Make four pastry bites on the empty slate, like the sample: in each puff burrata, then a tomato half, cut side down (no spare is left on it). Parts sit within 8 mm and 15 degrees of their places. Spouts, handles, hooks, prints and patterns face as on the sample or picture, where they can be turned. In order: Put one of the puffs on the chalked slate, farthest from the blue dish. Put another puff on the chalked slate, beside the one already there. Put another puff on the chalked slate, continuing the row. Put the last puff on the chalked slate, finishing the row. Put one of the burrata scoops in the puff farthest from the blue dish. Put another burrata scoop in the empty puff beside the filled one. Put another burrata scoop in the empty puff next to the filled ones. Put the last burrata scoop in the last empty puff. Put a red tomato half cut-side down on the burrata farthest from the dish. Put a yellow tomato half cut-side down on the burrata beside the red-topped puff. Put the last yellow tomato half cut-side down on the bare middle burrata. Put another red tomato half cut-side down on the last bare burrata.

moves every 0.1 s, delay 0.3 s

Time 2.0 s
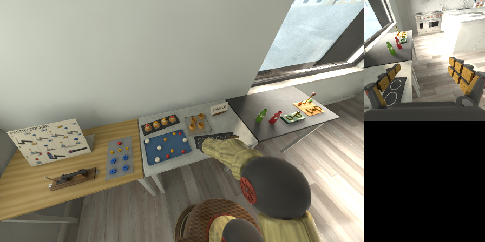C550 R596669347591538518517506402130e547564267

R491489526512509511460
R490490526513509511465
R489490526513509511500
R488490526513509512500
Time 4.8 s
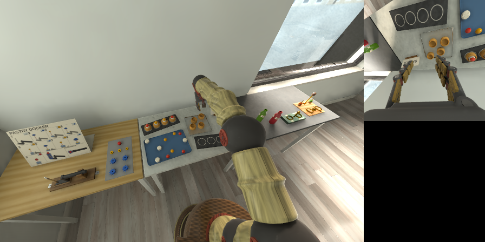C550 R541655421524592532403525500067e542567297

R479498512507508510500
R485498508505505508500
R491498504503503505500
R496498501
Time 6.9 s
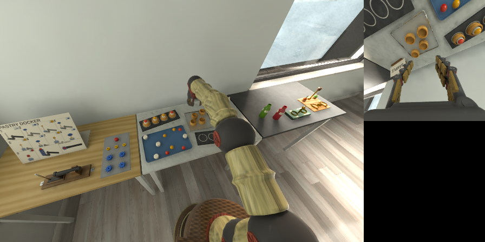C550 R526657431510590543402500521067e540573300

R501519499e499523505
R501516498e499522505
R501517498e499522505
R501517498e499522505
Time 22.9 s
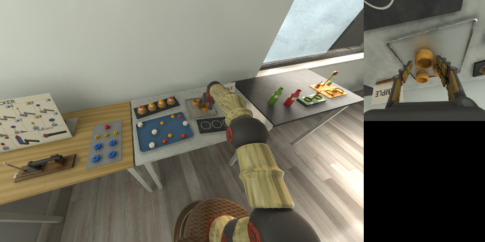C550 R547667434499590544400500497070e550575303

R501499499
hold
hold
hold
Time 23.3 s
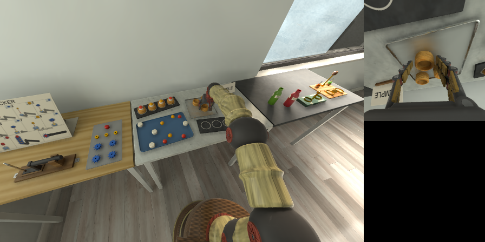C550 R547669434499590544400500497070e550575303

hold
hold
hold
R501493499
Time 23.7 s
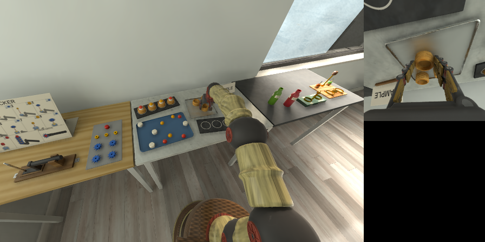C550 R547669434499590544400500497056e550576303

R501486498
R504475496
R509467491500501500500
R519467482500503500500
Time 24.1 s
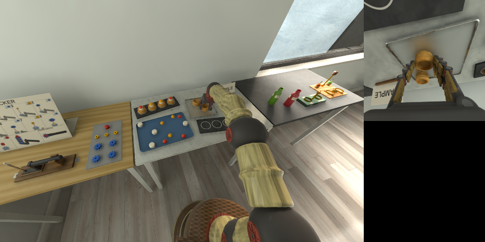C550 R547667434499590544400500497055e550575303

R529474472500505500500
R536485466499506501500
R539492464499507500500
R539499464499508500500
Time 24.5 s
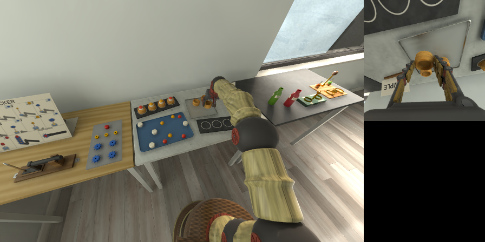C550 R553656429500590544400500500055e552569297

R539500464499508500500
R539502463499508500500
R538504464499507500500
R533509469499505500500
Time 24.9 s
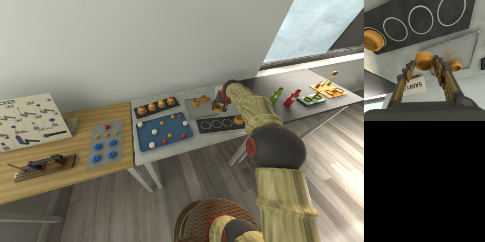C550 R569653414504590544401499511055e555563285

R527513475498504499500
R516514485
R507511493
R502506497
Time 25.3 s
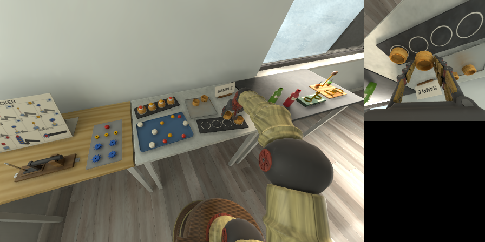C550 R583656401507590542402499519055e558560275

hold
hold
hold
Re499509499
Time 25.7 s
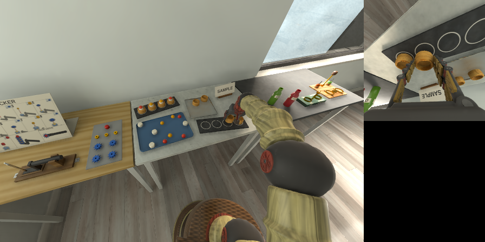C550 R586661398509591541402500521055e559561274

Re499509499
hold
hold
R500502499
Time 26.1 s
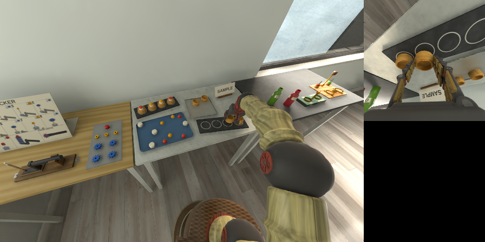C550 R586661398509591541402500521055e559562274

R499506498
R498511498
R499513498
R500512498
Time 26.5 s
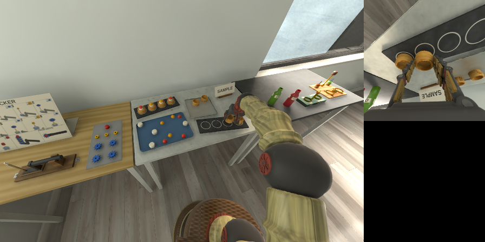C550 R586662398509591541402500521055e559563274

R500508498501500501512
R500503499
hold
hold
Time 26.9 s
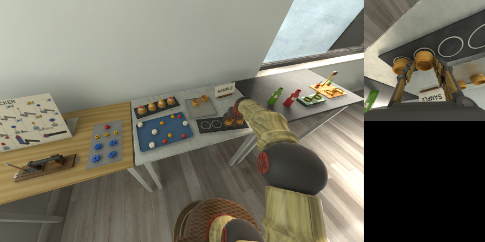C550 R586667398509591541402500521055e559564275

hold
hold
hold
hold
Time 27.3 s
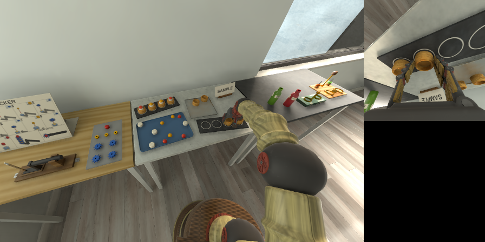C550 R586668398508591542402499521062e559565275

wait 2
R501494499
R500488500
R496478503
R491472508500499500503
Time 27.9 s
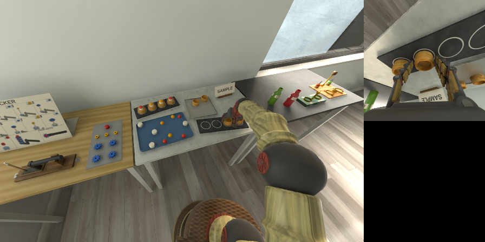C550 R586668398508591542402499521067e559565275

R480475517500498500500
R471483527500496500500
R465491532500495500500
R464495533500494500500
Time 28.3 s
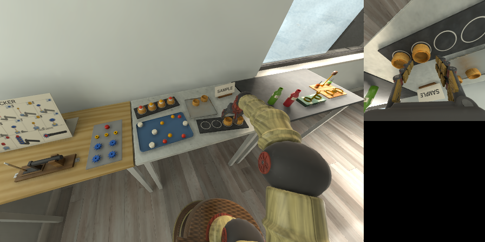C550 R583659401508590542402499520067e558562275

R463497533501493500500
R464497533501492500500
R464498532501492500500
R464498533502492501500
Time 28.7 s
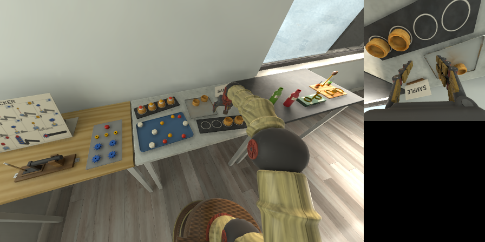C550 R568656414505591542401500512070e556563284

R464498533502493501500
R465498533501493500500
R464499533501493500500
R465501532502494501500
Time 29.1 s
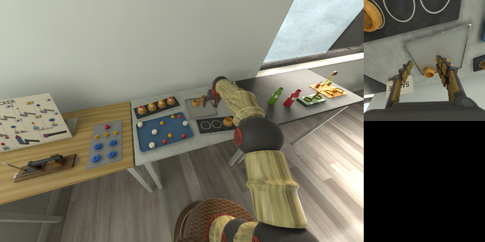C550 R552656429501590543400500501070e552567296

R470503528502496501500
R476504522501497501500
R485504514
R492504506
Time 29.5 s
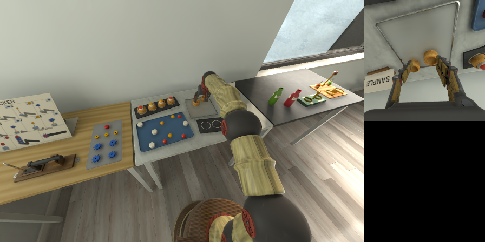C550 R536657443497590543400500492070e547573308

R498501501
R500499499501499500500
hold
hold
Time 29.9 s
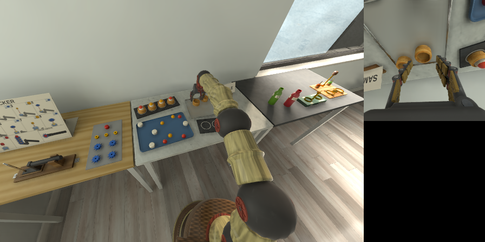C550 R530659448496590543400500490070e544578315

R502503500
R504507501
R504514501
R503518500
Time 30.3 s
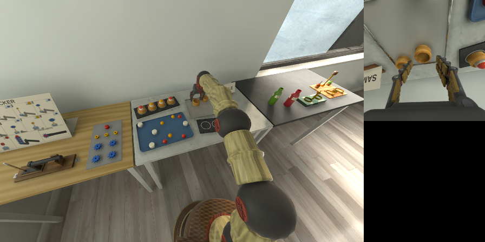C550 R530659449496590543401500489070e544578315

R501516499
R501509499501501500482
R501503498
R501500498500500500500
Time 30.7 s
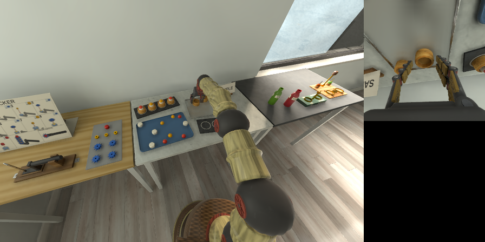C550 R531667449496590543401500489070e544581317

Re501514503
R501498499
hold
hold
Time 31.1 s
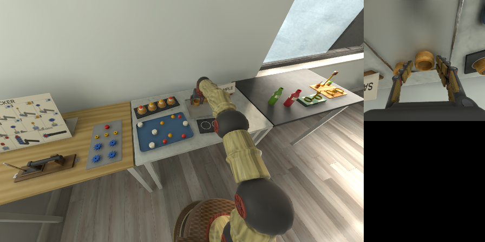C550 R531669450496590544401500490068e544582317

hold
hold
R500493499
R501486498
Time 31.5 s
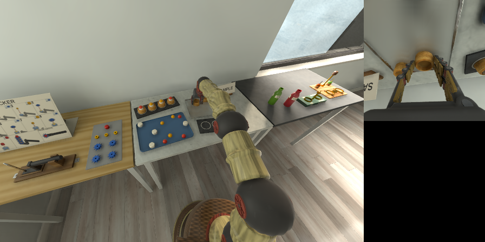C550 R531669449496590544401500490056e544583317

R503475495
R507467489500501500500
R514467477500504501500
R522474465499506501500
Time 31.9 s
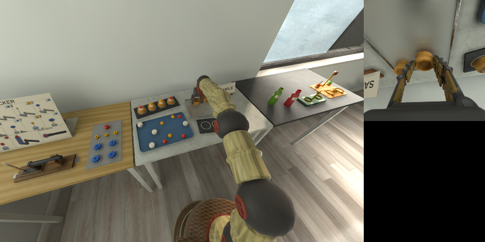C550 R531666449496590544401500490055e544582316

R527484457499508500500
R528492455499509500500
R528499454498510500500
R528500455498510500500
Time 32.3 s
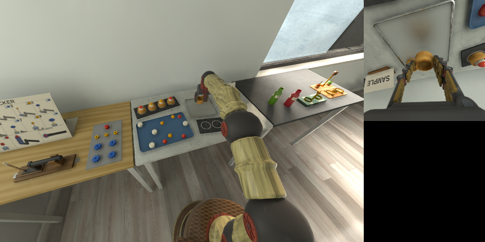C550 R538654438498590544400499496055e547573307

R529500455498510499500
R529499454498510500500
R529501454498509500500
R528504455498508500500
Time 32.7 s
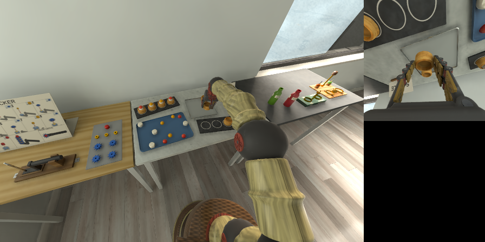C550 R550653420504590544401499510055e550564290

R524510461499507500500
R520514470499505499500
R512515482
R506512492499501500500
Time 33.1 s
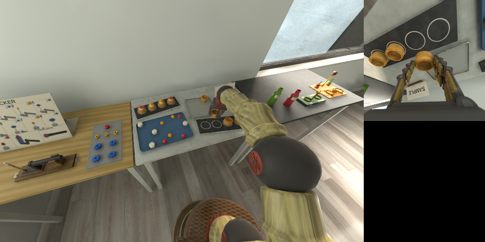C550 R561655402509590542403499522055e552559275

R502506497
hold
R501497498
hold
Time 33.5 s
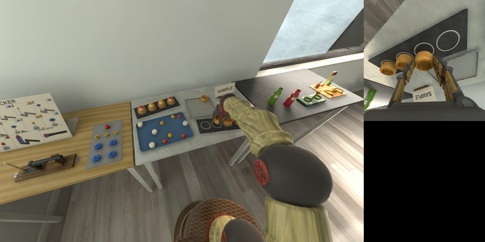C550 R566661395511591541403500526055e553559270

R501499499
R500502499
R500505498
R500510498
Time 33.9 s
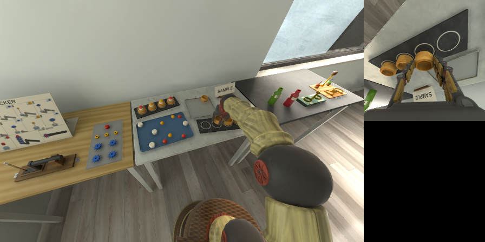C550 R566661395511591541403500526055e553559270

R500513498
R500512498
R500507498500500500511
R501503498
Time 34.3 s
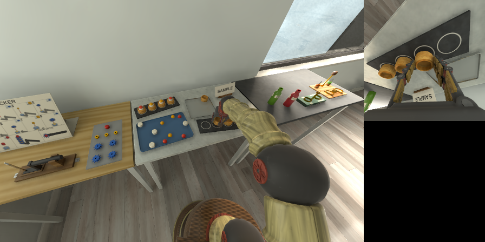C550 R565665395511591540403500526055e553560271

hold
hold
hold
hold
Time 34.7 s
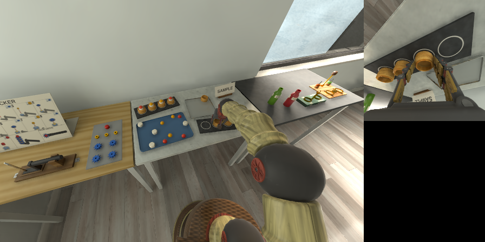C550 R565668395511591540403500526057e553561272

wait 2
R501493499
R500487500500500500503
R499477506
R497471514500499500500
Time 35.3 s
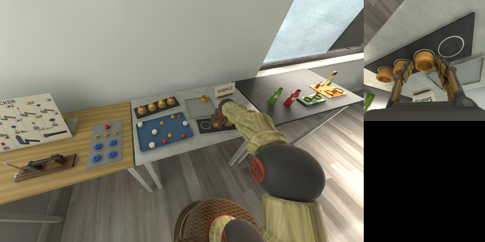C550 R565668395511591540403500526066e553561272

R494473530501497500500
R491483542500496500500
R489492549500494500500
R489496551501493500500
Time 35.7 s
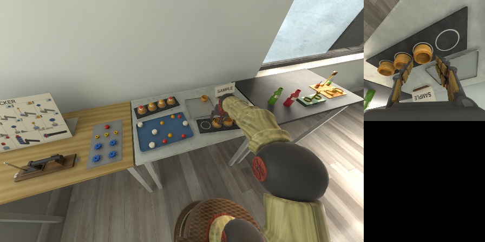C550 R564660398511591541403500525070e553559273

R489497550502493500500
R489497550502493500500
R489497550502492500500
R489498550502492500500
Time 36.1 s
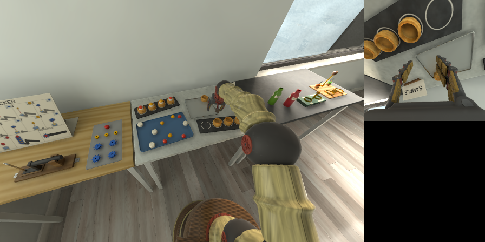C550 R560656418508591541402500517069e553562289

R489499551502493500500
R489500550502494501500
R490502544502495501500
R492503536502496500500
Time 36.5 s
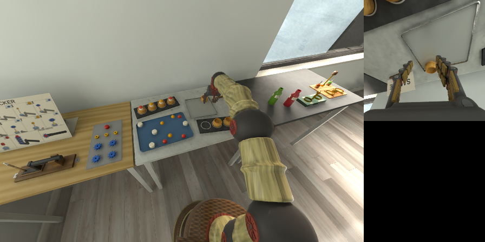C550 R554655440503591542400501507069e552571308

R495504523
R498504511
R500502503
hold
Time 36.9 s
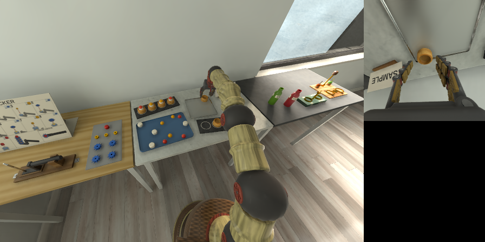C550 R550657458500591542400500499069e551583324

Re501520503
hold
hold
R502502499
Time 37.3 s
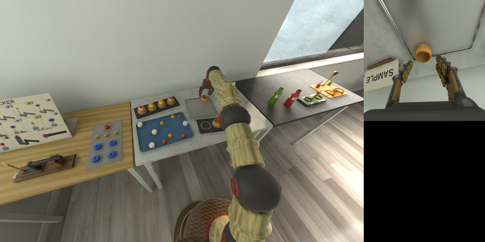C550 R549659462500590543400500499069e551586327

R503507499
R503515499
R503518499501500500500
R502516498
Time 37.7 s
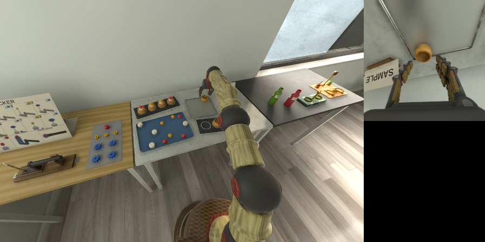C550 R549659462500590544400500499069e551588327

R501509498501500500483
R500503498
hold
hold
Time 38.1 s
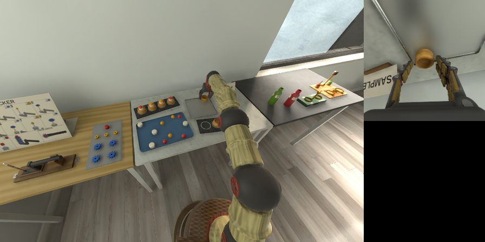C550 R550667462500590544400500499069e551590327

hold
Re501517506
hold
R501499498
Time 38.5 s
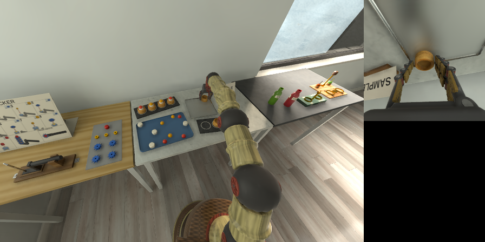C550 R550668462500590544400500499060e551590327

hold
hold
R501494498
R501488498
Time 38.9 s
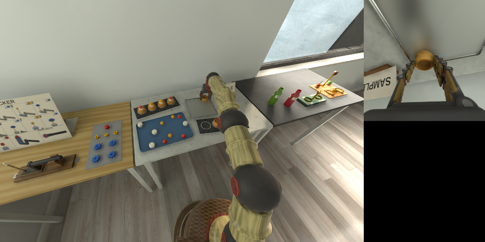C550 R550668462500590544400500499055e551592327

R500476496
R500468490500501500500
R499467476500502500500
R498472462499503501500
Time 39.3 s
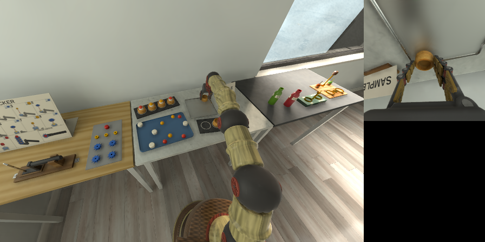C550 R550667462500590544400500499055e551591327

R497482453499504501500
R498490450498504500500
R498498449498505500500
R497499449498506500500
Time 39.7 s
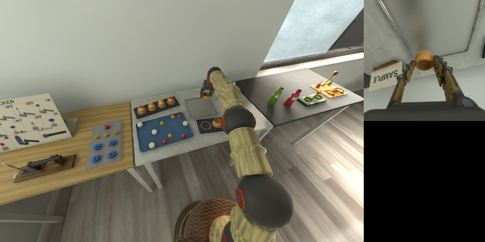C550 R549655453501590545400500501055e551580317

R497499448498506500500
R497498448498505500500
R497499448498505500500
R497500449498505500500
